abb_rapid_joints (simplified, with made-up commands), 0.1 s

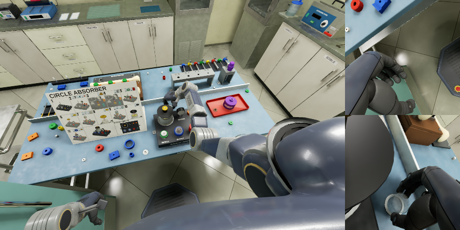R joints -2 39 20 43 20 -60 -63, 625 -179 25, 0 0 -100, 77 64 0, 34, tips 15 23 124, 24 72 126, 6 72 125, -10 40 63, -21 39 57. L joints -26 -52 26 133 19 -76 7, 157 252 93, -47 0 -88, -88 0 47, 40, tips 15 -19 124, 21 -74 125, 4 -74 126, -12 -75 122, -27 -77 109. Torso joints 740. Base. Head -18 56. Camera 99 -22 738, 53 -17 -83, -31 -95 0
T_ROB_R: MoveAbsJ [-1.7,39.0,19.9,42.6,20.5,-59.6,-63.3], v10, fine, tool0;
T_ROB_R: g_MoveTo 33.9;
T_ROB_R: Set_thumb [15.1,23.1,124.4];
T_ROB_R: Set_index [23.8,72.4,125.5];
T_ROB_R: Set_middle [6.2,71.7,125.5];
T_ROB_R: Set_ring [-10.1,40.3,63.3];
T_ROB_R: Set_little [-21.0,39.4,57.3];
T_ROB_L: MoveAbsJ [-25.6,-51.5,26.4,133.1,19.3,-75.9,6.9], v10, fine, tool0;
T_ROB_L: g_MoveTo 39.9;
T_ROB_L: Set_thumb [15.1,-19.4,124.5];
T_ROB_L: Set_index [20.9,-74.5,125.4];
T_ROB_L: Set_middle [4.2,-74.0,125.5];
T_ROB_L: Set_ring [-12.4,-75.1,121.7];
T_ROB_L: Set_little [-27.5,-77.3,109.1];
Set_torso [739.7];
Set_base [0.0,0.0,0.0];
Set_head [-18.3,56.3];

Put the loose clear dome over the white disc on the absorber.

T_ROB_R: MoveAbsJ [-1.7,39.0,19.9,42.5,20.5,-59.5,-63.3], v10, fine, tool0;
T_ROB_R: g_MoveTo 18.9;
T_ROB_R: Set_thumb [15.7,31.7,122.9];
T_ROB_R: Set_index [23.6,68.1,124.4];
T_ROB_R: Set_middle [6.1,66.6,124.3];
T_ROB_R: Set_ring [-10.1,40.4,60.7];
T_ROB_R: Set_little [-20.4,39.4,54.9];
T_ROB_L: g_MoveTo 40.3;
T_ROB_L: Set_thumb [15.3,-18.8,124.6];
T_ROB_L: Set_index [20.9,-73.9,125.9];
T_ROB_L: Set_middle [4.1,-74.0,125.6];
T_ROB_L: Set_little [-27.4,-77.2,109.1];
Set_base [-0.1,0.0,0.0];
